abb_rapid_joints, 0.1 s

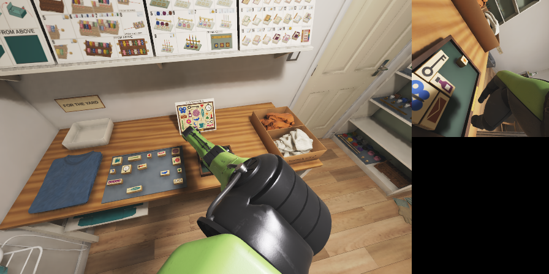R joints 29 26 40 -113 111, 358 -434 79, -30 32 -90, -77 -63 3, 17, tips 15 25 124, 15 69 126, 7 44 74, -10 40 66. Torso joints 856. Base. Head -52 49. Camera 98 -62 829, 41 -52 -75, -78 -62 0
MoveAbsJ [29.2,25.6,39.9,-112.8,110.7], vmax, fine, tool0;
g_MoveTo 16.5;
Set_thumb [14.8,25.0,124.3];
Set_index [15.4,69.4,125.8];
Set_middle [6.6,43.7,73.6];
Set_ring [-10.0,40.4,66.1];
Set_torso [856.0];
Set_base [0.0,0.0,0.0];
Set_head [-51.6,48.8];

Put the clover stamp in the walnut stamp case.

MoveAbsJ [31.0,23.9,37.5,-114.2,111.5], vmax, fine, tool0;
g_MoveTo 16.4;
Set_thumb [14.8,24.5,124.3];
Set_index [15.2,69.1,125.8];
Set_middle [6.5,43.7,73.2];
Set_ring [-10.0,40.4,66.2];
Set_base [-0.3,0.0,0.0];
Set_head [-51.5,48.8];
